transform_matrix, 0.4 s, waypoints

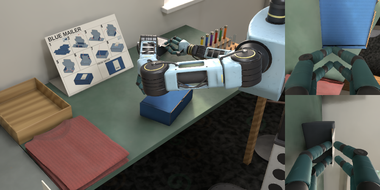R 665 -441 875, 99 -9 -7, 7 0 100, 2, tips 19 -9 131, 19 10 131, -19 12 131, -19 -8 131. L 484 107 948, 0 0 -100, -100 0 0, 0, tips 18 6 131, 19 -7 131, -19 -5 130, -19 9 130. Base. Camera -128 1197 1807, 41 -70 -58, -86 -51 0
right matrix: 0.086 0.073 0.994 0.665 0.996 -0.003 -0.086 -0.441 -0.003 0.997 -0.073 0.875; gripper: 0.002; thumb: 0.019 -0.009 0.131; index: 0.019 0.010 0.131; middle: -0.019 0.012 0.131; ring: -0.019 -0.008 0.131
left matrix: -0.005 -1.000 -0.001 0.484 -1.000 0.005 0.002 0.107 -0.002 0.001 -1.000 0.948; gripper: 0.000; thumb: 0.018 0.006 0.131; index: 0.019 -0.007 0.131; middle: -0.019 -0.005 0.130; ring: -0.019 0.009 0.130
base: 0.000 0.000 0.000

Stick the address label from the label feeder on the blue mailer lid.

right matrix: 0.086 0.073 0.994 0.664 0.996 -0.003 -0.086 -0.441 -0.003 0.997 -0.073 0.889; gripper: 0.000; thumb: 0.019 -0.004 0.131; index: 0.019 0.005 0.131; middle: -0.019 0.007 0.131; ring: -0.019 -0.003 0.131
left matrix: -0.005 -1.000 -0.001 0.484 -1.000 0.005 0.002 0.108 -0.002 0.001 -1.000 0.948; thumb: 0.018 0.005 0.129; index: 0.019 -0.003 0.129; middle: -0.019 -0.004 0.129; ring: -0.019 0.008 0.130
